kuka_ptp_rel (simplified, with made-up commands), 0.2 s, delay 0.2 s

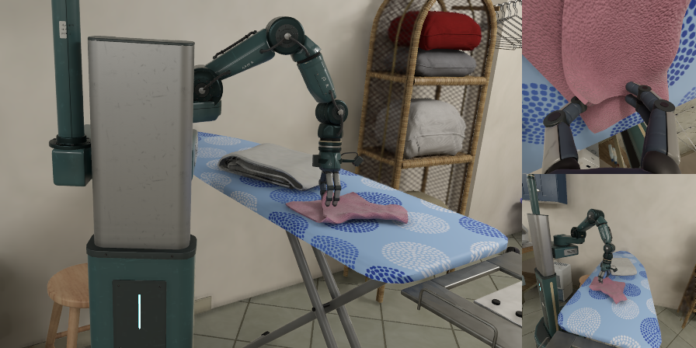R joints 50 37 48 104 -20 29 103, 131 -445 932, -17 -2 -99, -98 -13 17, 43, tips 0 -29 122, 10 28 123, -10 28 123. Torso joints 788. Camera -1167 -163 1385, 95 -8 -29, -6 -100 6

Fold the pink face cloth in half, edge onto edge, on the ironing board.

PTP_REL {A1 -0.32, A2 -0.62, A3 -1.10, A4 1.46, A5 4.23, A6 -0.58, A7 -2.55}
GRIP(42.7)
